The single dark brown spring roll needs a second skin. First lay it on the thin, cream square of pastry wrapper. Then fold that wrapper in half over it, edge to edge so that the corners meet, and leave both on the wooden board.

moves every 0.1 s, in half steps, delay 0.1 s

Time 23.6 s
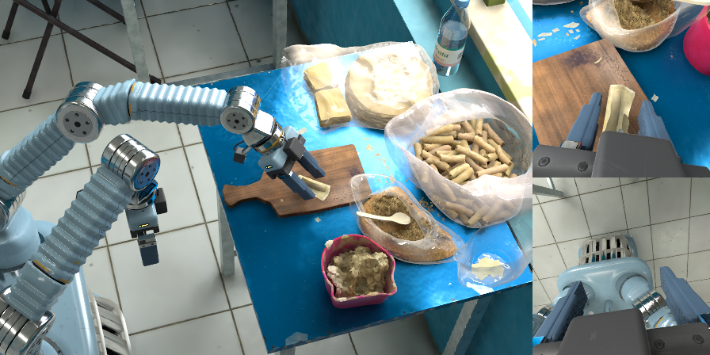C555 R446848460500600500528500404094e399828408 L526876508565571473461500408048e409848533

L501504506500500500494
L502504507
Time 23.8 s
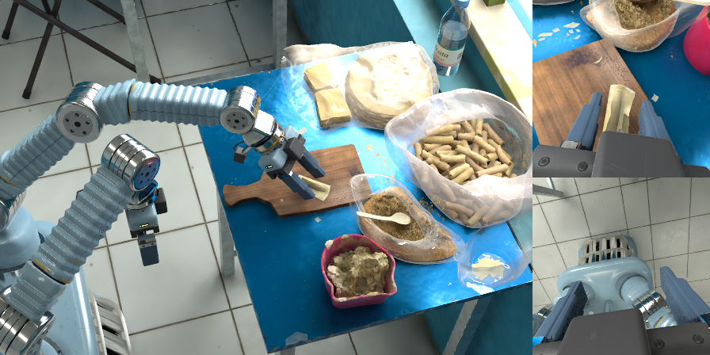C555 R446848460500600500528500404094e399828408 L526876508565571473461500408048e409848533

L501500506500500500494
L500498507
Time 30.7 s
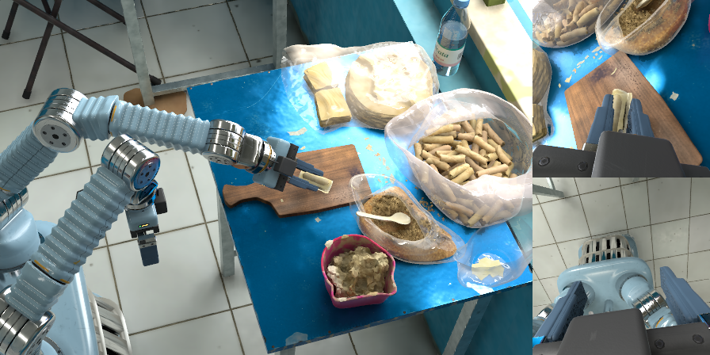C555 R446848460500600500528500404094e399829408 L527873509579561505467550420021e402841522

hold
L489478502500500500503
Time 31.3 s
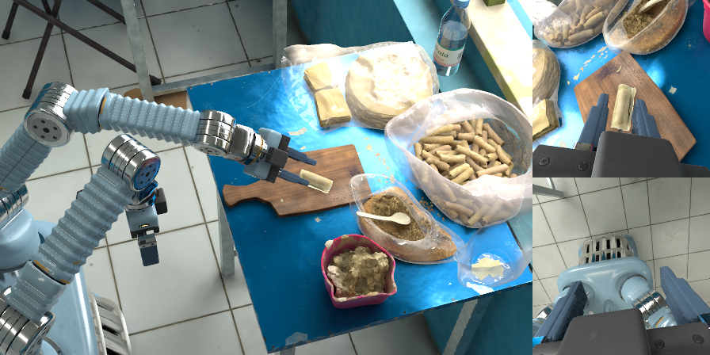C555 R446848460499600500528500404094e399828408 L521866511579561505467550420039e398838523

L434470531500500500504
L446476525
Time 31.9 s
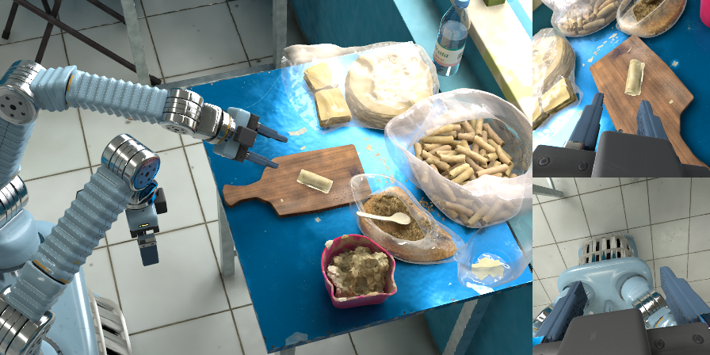C555 R446848460499600500528500404094e399829408 L507860518579561505467550420044e382831531

L498496499
hold
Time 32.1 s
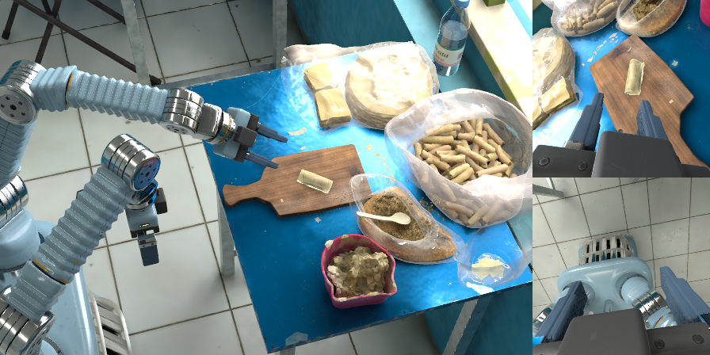C555 R446848460499600500528500404094e399829408 L507860518579561505467550420044e382831531

hold
hold
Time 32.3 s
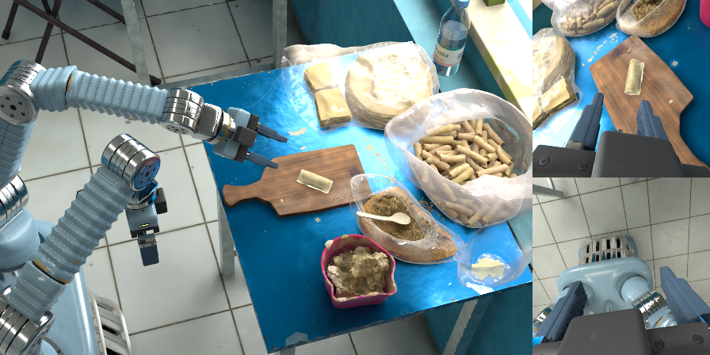C555 R446848460500600500528500404094e399829408 L507860518579561505467550420044e382831531

hold
hold
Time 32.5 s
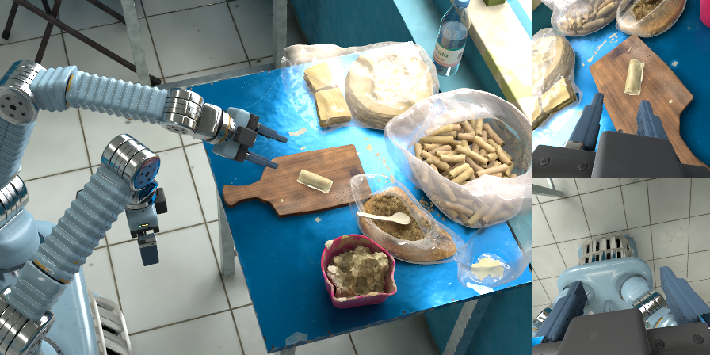C555 R446848460500600500528500404094e399829408 L507860518579561505467550420044e382831531

hold
hold
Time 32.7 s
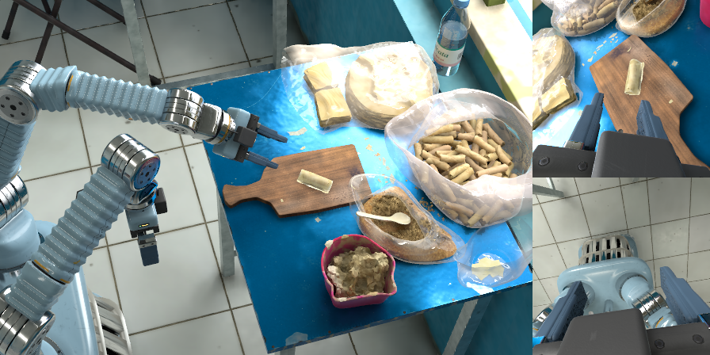C555 R446848460500600500528500404094e399828408 L507860518579561505467550420044e382831531

done
